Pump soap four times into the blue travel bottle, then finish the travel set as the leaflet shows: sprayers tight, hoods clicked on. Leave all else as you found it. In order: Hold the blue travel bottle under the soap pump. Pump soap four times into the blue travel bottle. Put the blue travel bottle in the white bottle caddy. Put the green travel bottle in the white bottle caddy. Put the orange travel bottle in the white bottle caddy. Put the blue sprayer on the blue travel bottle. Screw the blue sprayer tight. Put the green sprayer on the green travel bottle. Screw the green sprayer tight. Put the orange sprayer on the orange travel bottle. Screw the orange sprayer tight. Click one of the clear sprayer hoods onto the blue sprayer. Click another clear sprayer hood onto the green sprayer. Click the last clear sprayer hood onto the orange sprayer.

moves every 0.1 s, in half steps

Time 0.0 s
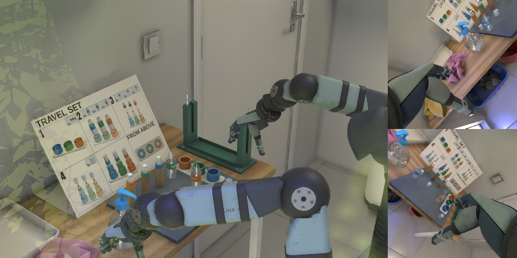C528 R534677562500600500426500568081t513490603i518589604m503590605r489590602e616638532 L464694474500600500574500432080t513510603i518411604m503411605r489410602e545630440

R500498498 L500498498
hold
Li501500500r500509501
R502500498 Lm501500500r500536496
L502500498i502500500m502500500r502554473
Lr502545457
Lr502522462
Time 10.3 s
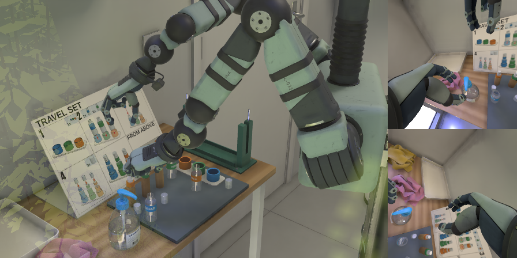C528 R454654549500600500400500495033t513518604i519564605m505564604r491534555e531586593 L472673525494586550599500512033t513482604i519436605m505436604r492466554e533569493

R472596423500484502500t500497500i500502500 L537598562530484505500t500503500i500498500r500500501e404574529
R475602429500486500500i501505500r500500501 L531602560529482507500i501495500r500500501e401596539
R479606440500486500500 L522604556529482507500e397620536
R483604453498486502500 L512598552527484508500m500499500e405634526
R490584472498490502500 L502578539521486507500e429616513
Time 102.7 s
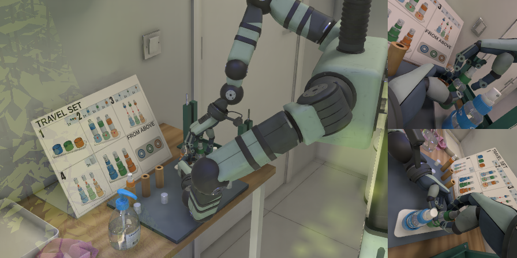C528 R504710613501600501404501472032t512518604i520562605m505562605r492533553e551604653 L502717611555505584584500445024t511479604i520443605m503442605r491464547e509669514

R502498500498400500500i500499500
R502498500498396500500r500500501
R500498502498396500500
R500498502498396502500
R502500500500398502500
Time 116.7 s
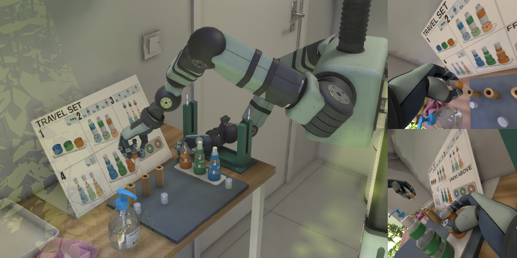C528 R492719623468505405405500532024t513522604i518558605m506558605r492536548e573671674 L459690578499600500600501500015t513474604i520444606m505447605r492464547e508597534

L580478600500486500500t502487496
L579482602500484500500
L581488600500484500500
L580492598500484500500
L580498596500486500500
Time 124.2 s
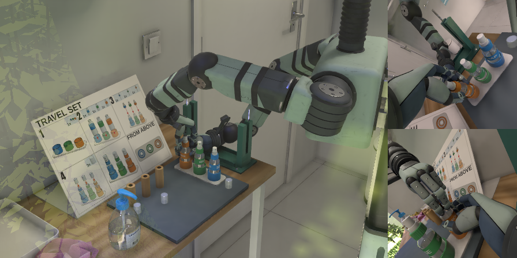C528 R492719623468504405405500532024t510521604i519557605m502558605r492536547e573670674 L492709621500600499434499425031t513483604i520439605m505438605r492466551e507620557

L502498498502388502500m500501500r500500504
Rt505538481i498479492m502480490 L503500496500388502500
L502498498500390502500
L500498500502390502500r500500501e509480506
L500498500502388502500
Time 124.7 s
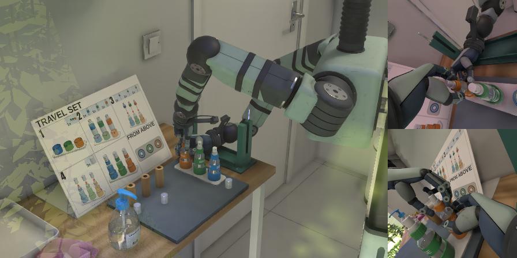C528 R492719623468504405405499532024t510521604i518557605m502557605r492536547e573671674 L492709621500600499528499404031t513483604i520439605m505439605r492466555e507609550

L500498500502388502500
L502498500500388502500
L502498502500388502500
L500498502499388504500
L502498500499390504500
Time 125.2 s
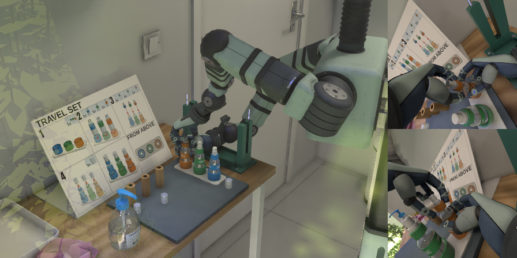C528 R492719623468504405405499532024t510521604i518557605m502557605r492536547e573671674 L492709621500600500596500471031t513483604i520439605m505439605r492466555e516612568

L502500498500408502500
L505500497500434500500
R503502496502500498500 L503500496500462500500
L503500496500482500500
L500500498
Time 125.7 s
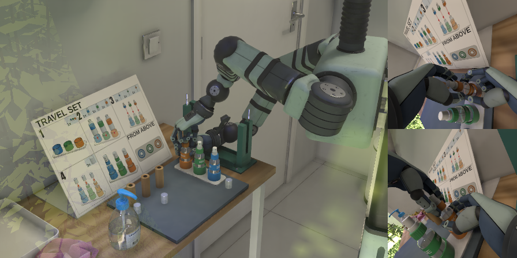C528 R492719623468505405405500532024t510521604i518557605m502557605r492536547e573670674 L492709621500600500597500523031t513483604i520439605m505439605r492466555e524620579

R502502498
hold
hold
hold
L500498498500502500500t500497500i500502500m500503500
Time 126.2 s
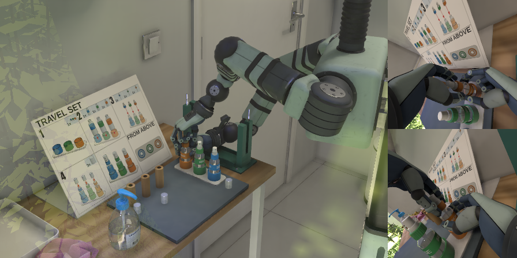C528 R492719623468505405405500532024t510521604i518557605m502557605r492536547e573670674 L492709622500600500597500523031t513483604i520439605m505439605r492466555e524620580

L500498500500504500500t500495500i500506500m500505500
L500498500500506500500t500495500i500504500
L502500498502506500500t500495500i500504500m500505500
L500500498502506500500t500496500i500504500m500505500
L500498498500508500500t500501500i500504500
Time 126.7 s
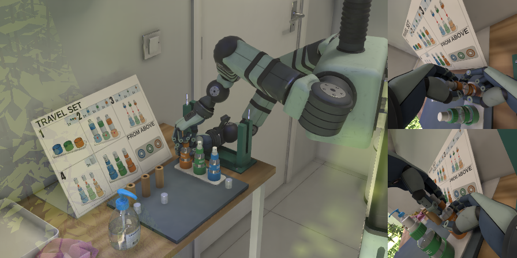C528 R492719623468505405405500532024t510521604i518557605m502557605r492536547e573670674 L492709622500600500598500518019t513477605i520445605m505445605r492466555e523619579

L501498496500524500500t500498500i500501500m500501500e481494481
L501500496500546500500t501492497i500502499m500502498r500500499
L501500496500576498500t501486496i499503499m500504498r500500497
L501500496500598498500t500490497m500503498
L501498496500608498500t500490498i499504499m500504499
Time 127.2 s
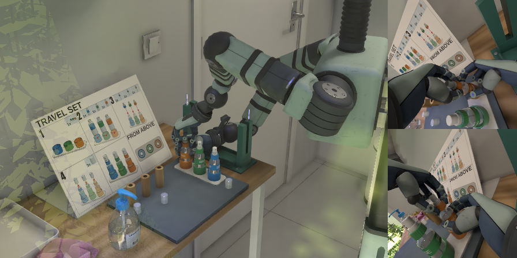C528 R492719623468505405405500532024t510521604i518557605m502557605r492536547e573670674 L492709622500600499595500468017t513475604i520445605m505446605r492466553e515612568

L500500498500610498500t500489497i499506498m500505498r500500498
L500500498500610498500t500488497m500506498r500500498
L500500498502612498500t500487496i499507498r500500498
L500500498502612498500r500500498
L500500498502612498500r500500498
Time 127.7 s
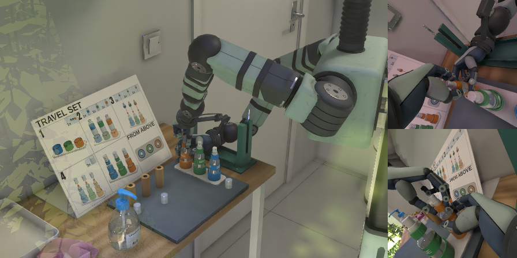C528 R492719623468505405405500532024t510521604i518557605m502557605r492536547e573670674 L492709622500600499526499404016t513475604i519446605m505447605r492466550e507609551

L500500498500612498500r500500498
L502500500500612498500
Rt506539481m502480490 L502500500500612500500
L502500498502610500500r500499499
L502500498500608498500
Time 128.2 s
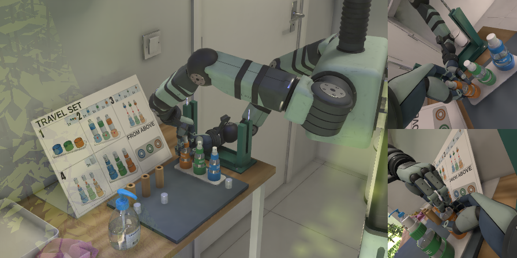C528 R492719623468505405405500532024t510521604i518557605m502557604r492536547e573670674 L492709622499600500433500426016t513475604i519446605m505447605r492466548e507621557

L502500498498604498500t500490497i500505498m500505498
L505500497500586500500t500496499i500502499m500502499e530596551
L505498497500564500500t500501500i499500500m500499500r500501501
L505498497500536500500i499499500
L505498497498508500500t500501500m500499500
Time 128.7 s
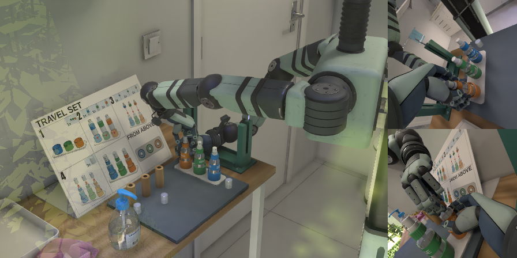C528 R492719623468505405405499532024t510521604i518557605m502557604r492536547e573670674 L492709622500600500401500485019t514477604i519445605m505446605r492466548e514642569

L503498494498478500500i500499500m500499500
L503498494500454500500t499502500i500497500m500497500
L501498494500428502500t499505500i500495500m500494500r500500502
L501498496500406500500t499506500r500500504
L503498496502394500500t499504500i501498500r500500505
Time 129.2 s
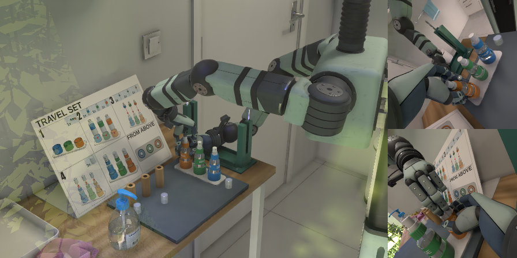C528 R492719623468505405405499532024t510521604i518557605m502557604r492536547e573670674 L492709622500600499419499441028t513481604i519440605m505440605r492466550e508626561

L503498496502390500500r500500504e485426443
L503498496500388502500i501499500r500500503
L502498498500388502500
L500498498502390502500
L500498498502390502500
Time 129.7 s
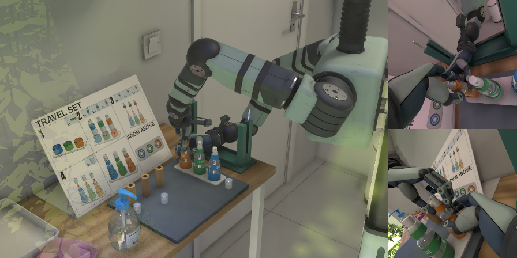C528 R492719623468505405405499532024t510521604i518557605m502557604r492536547e573670674 L492709622500600499506499400031t512483604i520439605m505439605r492466555e507610551

L500498500500390502500e514488525
L502498500500390502500
L502500500500388502500
L502498502502388502500
L502498502502388502500
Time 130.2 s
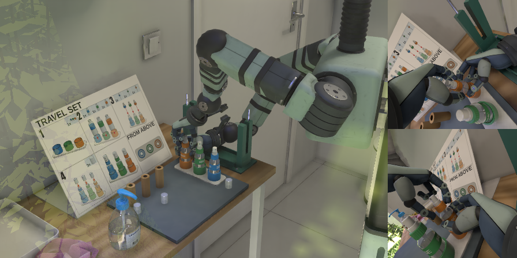C528 R492719623468505405405499532024t510521604i518557605m502557604r492536547e573670674 L492709622501600500587499451031t512483604i520439605m505439605r492466555e514610563

L500498500500388502500
L502500498500406502500
L504500499500430500500
L505500497500458500500
L503500496498480500500
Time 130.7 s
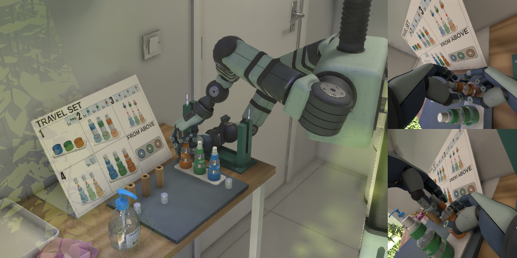C528 R492719623468505405405499532024t510521604i518557605m502557604r492536547e573670674 L492709622500600501598500520031t512483604i520439605m505439605r492466555e523620579

hold
hold
hold
hold
L500498498502502500500t500499500
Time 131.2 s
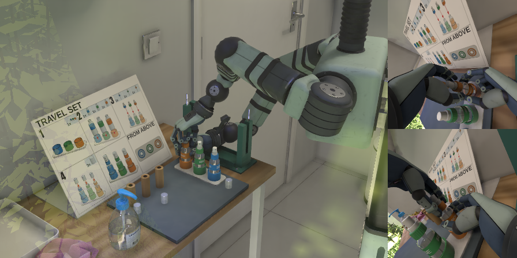C528 R492719623468505405405499532024t510521604i518557605m502557604r492536547e573670674 L492709622500600500597500523031t512483604i520439605m505439605r492466555e524620580

L500498498502504500500t500496500i500503500m500504500
L500498498502506500500t500495500i500507500m500507500
L502498498500506500500i500509500m500504500
L500498498500506500500t500496500i500504500m500504500
L500500498500508500500t500496500i500504500m500504500
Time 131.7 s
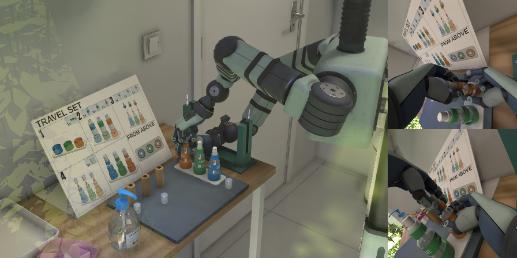C528 R492719623468505405405499532024t510521604i518557605m502557604r492536547e573670674 L492709622500600500598500518020t512478604i520446605m505445605r492466555e523619579

L501500496500524500500t500496500i499499500
L501500496500544500500t500496499i499502500m500500499
L501500496500570500500t501491498i499504499m500502499r500500498
L501500496500592498500t501487496i499507498m500504498
L501500496500602498500m500505498r500500497
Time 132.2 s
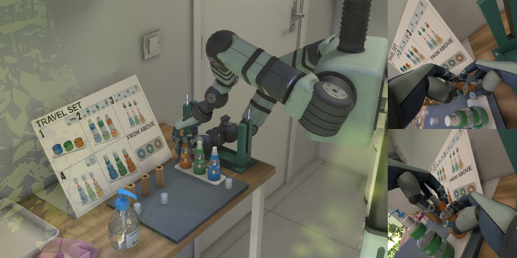C528 R492719623468505405405499532024t510521604i518557605m502557604r492536547e573670674 L492709622500600500596500471017t513476604i520446605m505446605r492466554e517612569

L501500496502604500500t500487496i499508498m500507498e451478413
L500500498502604500500r500500498
L500500498500606498500r500500498
L500500498500606498500r500500498
L500502498502606498500
